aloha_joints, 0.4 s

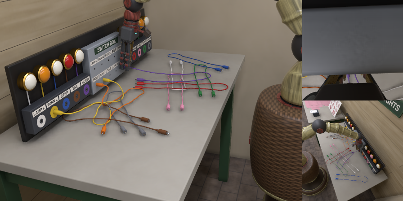R joints 10 31 22 69 3 47 -11, 769 -115 866, 19 0 -98, 0 -100 0, 30. Torso joints 97. Base. Camera 127 1161 1331, 35 -84 -42, -93 -37 -4
[0.167, 0.536, 0.376, 1.211, 0.044, 0.825, -0.198, 0.23, 0.097, 0.000, 0.000, 0.000]

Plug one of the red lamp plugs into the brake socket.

[0.151, 0.416, 0.395, 1.313, 0.049, 0.840, -0.277, 0.23, 0.097, 0.000, 0.000, 0.000]
